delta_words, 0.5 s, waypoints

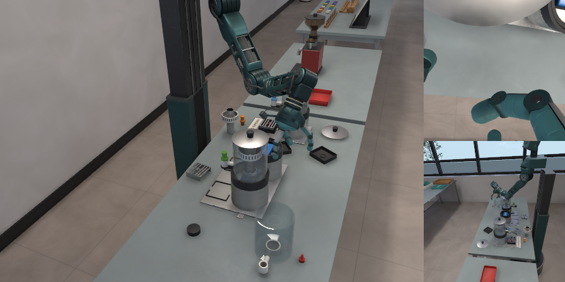R 235 727 1097, 3 99 10, 71 -9 70, 91, tips 0 -74 153, -13 -7 126, -63 36 153. Base. Camera 1008, -3 54 84, 100 5 0

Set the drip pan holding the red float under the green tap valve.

R right 66 down 86 away 38 tipaway 1 cw 32 tipright 1 open 1t500501500i500500500m501500500 B500500500
